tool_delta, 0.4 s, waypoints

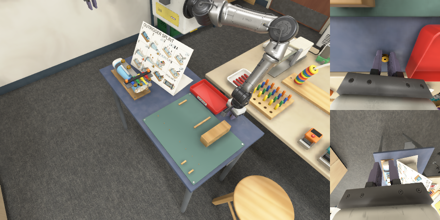R -446 586 1228, 0 100 0, 77 0 64, 20. L 377 921 647, 0 100 0, -42 0 91, 17. Base. Camera 927, 0 80 60, 100 1 0

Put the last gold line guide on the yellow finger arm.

R500500500 L501502490500500500483 B500500500
